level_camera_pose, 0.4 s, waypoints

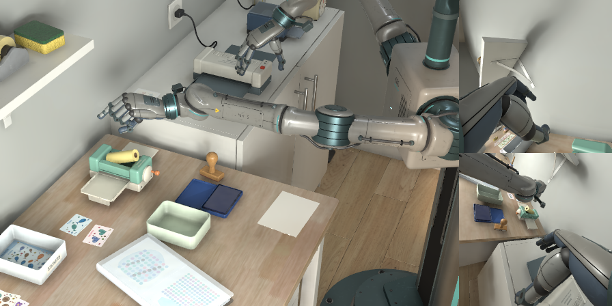R 101 1014 1816, 0 100 0, -96 0 -28, 93, tips 15 -10 122, 21 103 119, 4 105 123, -13 105 119, -28 101 98. L -273 1042 1589, -75 66 -5, 63 73 26, 33, tips 15 -11 122, 15 -83 123, 6 -36 87, -8 -31 78, -19 -32 71. Camera 1233, 1 58 81, 100 -2 0
R525753704500600500404500472093t500500500i500500500m500500500r500500500l500500500 L432761647425566495563573526033t500500500i500500500m500500500r500500500l500500500

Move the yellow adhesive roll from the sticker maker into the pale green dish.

L436767645434575509560544567031t501498500i500501500m500500501r500500499l500499500
